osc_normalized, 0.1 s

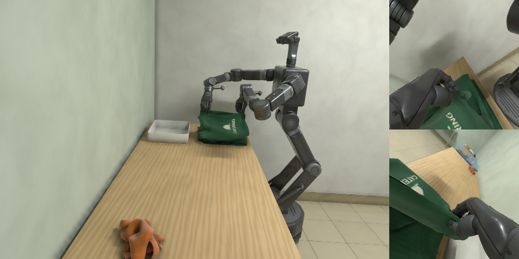R 542 21 200, 7 5 -100, 3 100 5, 2, tips 18 44 122, 23 62 126, 5 60 126, -13 56 123, -28 57 109. L 288 19 199, 0 -5 -100, -4 100 -5, 0, tips 9 -49 120, 21 -56 125, 3 -60 127, -12 -53 122, -28 -53 109. Base. Camera 554 2074 678, 4 -96 -29, -100 -5 5

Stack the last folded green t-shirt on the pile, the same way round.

[0.002, -0.076, -0.059, -0.003, 0.010, 0.001, 1.00, 0.000, 0.000, 0.000, 0.000, 0.000, 0.000, 0.000, 0.000, 0.000, 0.000, 0.000, 0.000, 0.000, 0.000, 0.000, 0.001, -0.075, -0.060, 0.008, 0.006, -0.001, 1.00, 0.000, 0.000, 0.000, 0.000, 0.000, 0.000, 0.000, 0.000, 0.000, 0.000, 0.000, 0.000, 0.000, 0.000, 0.000, 0.000, 0.000, 0.000]
